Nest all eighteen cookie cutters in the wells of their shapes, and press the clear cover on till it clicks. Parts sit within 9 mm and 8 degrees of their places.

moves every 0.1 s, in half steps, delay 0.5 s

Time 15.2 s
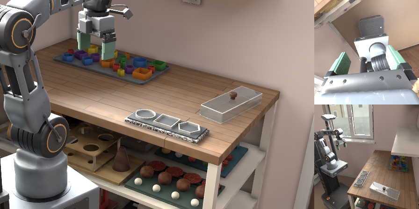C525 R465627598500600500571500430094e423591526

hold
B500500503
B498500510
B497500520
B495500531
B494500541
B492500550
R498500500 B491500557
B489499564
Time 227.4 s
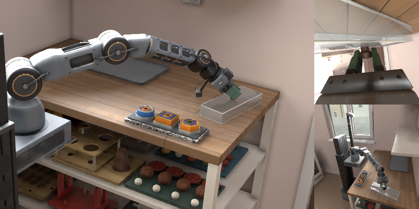C525 R590692691579561498503500600027e473644662

R443460455500534500500
R428468444500542500500
R420476436500550500500
R417482430500552500500
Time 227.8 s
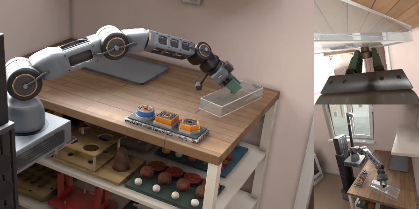C525 R588684690579562495506500600027e472640662

R415484431498552500500
R413490431498554500500
R411496431500554500500
R411500431500554500500
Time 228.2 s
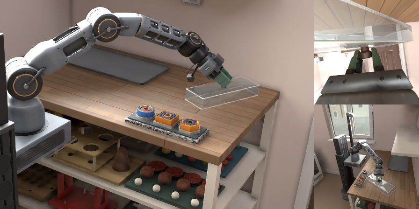C525 R576677680575561475532500595027e465625661

R411500431498554500500
R410500434498554502500
R412500435500552502500
R422504441500546500500
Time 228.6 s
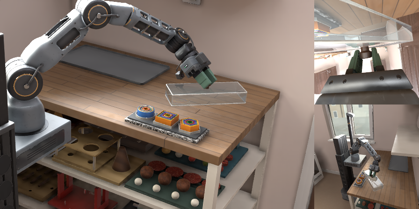C525 R557674666561561449565499576027e456614659

R434508453498540500500
R454514467498528502500
R471516480500518502500
R485512489500510500500
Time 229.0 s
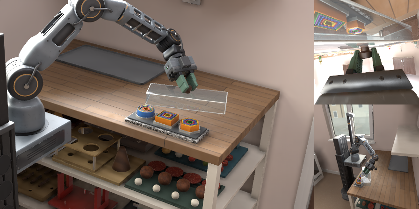C525 R538674652537561430589499546027e451608656

R493506495
hold
hold
hold
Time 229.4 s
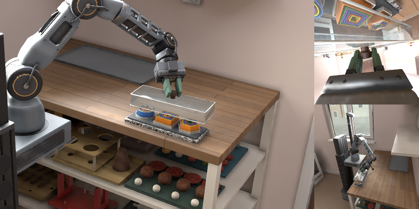C525 R526676644519561423597500523027e449605654

R496502501
R492506500
R490508500502500502500
R492510500
R496522499
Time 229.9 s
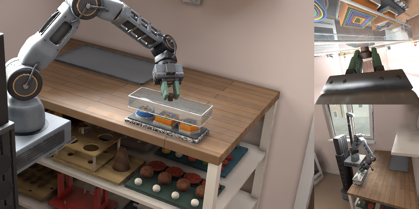C525 R525677643516561422598500520027e449605653

R498536498500502500500
R500538500
R500532500500500500500
R500522500
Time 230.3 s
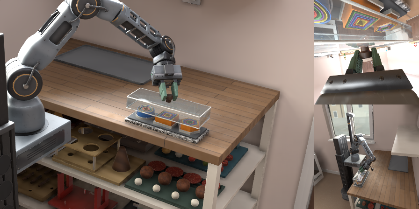C525 R523679643516561423598500520027e449605653

R498516500
R500508502
R498508502
hold
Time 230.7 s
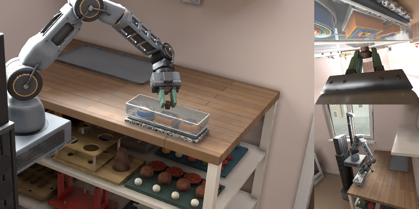C525 R523686642515561423598500520027e451607654

hold
R498498502
R498488502
R498480502
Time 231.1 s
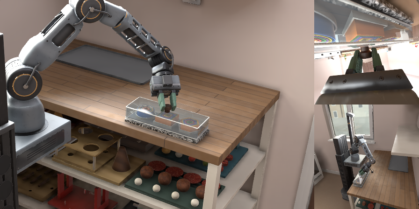C525 R523688642516561423598499520027e452608655

R498478502
R500486500
R500490500
hold
R500496500
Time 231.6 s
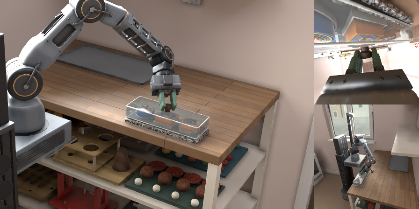C525 R523687642516561423598500520027e452608655

hold
hold
hold
R502510500496500499500
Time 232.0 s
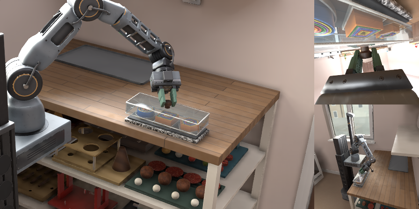C525 R523684643516561423598500520027e450606654

R502520500494500499500
R502522502
R500516502
R500510500
R500508500
hold
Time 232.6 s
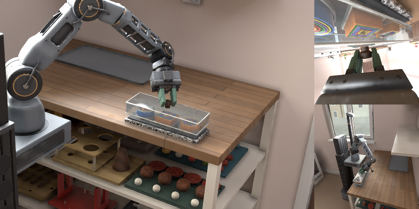C525 R523684642516561422598500520027e451607654

R498504498
hold
hold
R499506496
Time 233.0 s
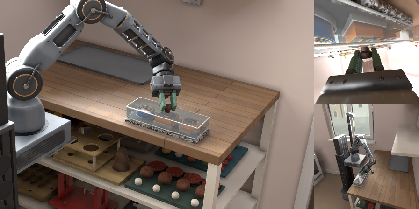C525 R524688643516559421598500520027e453609655

R499512496
R499516494
R499522494
R500526492
R498528490
R498528490
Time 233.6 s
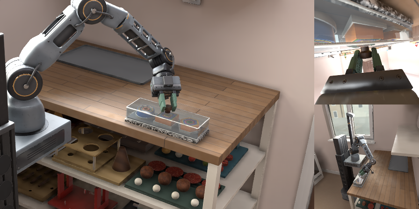C525 R524689643516559421598500519027e453609656

hold
hold
R499518494
R497510497
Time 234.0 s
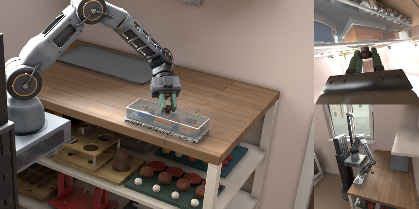C525 R524689643517559421598499520028e453609656

R497504497
R498498498
R498494498
R498490500
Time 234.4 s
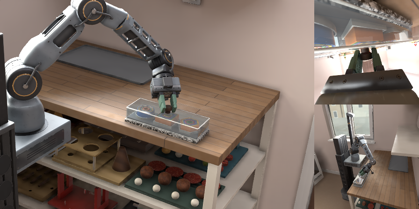C525 R524690643517559421598499520027e454610656

hold
R498490500
hold
hold
hold
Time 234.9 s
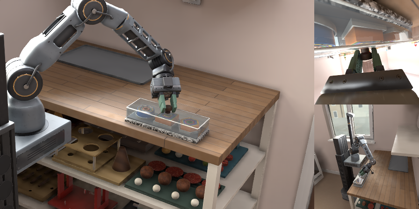C525 R524690643517559421598500520027e453609656

hold
R498492502
R498490502
R498486502
R498482502
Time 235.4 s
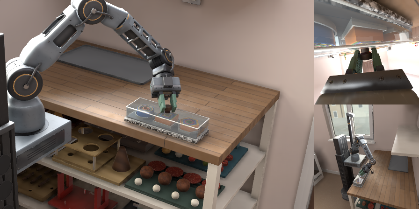C525 R523689643516559421598500520027e453609655

R498482502
R498486500
hold
R498488502
hold
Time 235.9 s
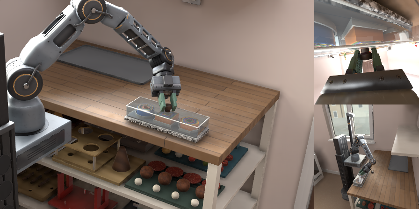C525 R523688643516559421598500520027e453609655

hold
hold
R500502500498500498500
R500508498498498498500
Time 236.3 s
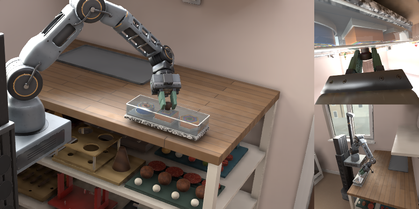C525 R523687643516559421598501520027e452608655

R500510500
R498508500
R498504502
R498500502
